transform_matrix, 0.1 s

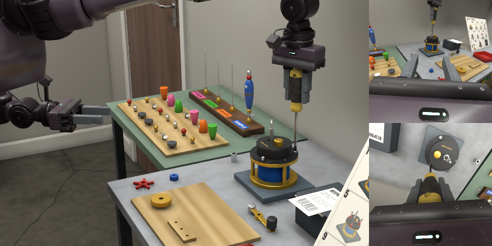R 526 -500 230, 0 0 -100, 1 100 0, 33. L 297 -78 160, 50 -87 1, -87 -50 0, 49. Base. Camera -629 -1207 693, 69 63 -36, 67 -75 -4
right matrix: -1.000 0.006 0.001 0.526 0.006 1.000 -0.001 -0.500 -0.001 -0.001 -1.000 0.230; gripper: 0.033
left matrix: -0.007 -0.865 0.501 0.297 0.003 -0.501 -0.865 -0.078 1.000 -0.004 0.006 0.160; gripper: 0.049
base: 0.000 0.000 0.000

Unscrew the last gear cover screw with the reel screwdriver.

right matrix: -0.879 -0.476 0.000 0.525 -0.476 0.879 0.000 -0.498 0.000 0.000 -1.000 0.227; gripper: 0.000
left matrix: -0.006 -0.865 0.501 0.297 0.005 -0.501 -0.865 -0.077 1.000 -0.003 0.007 0.159
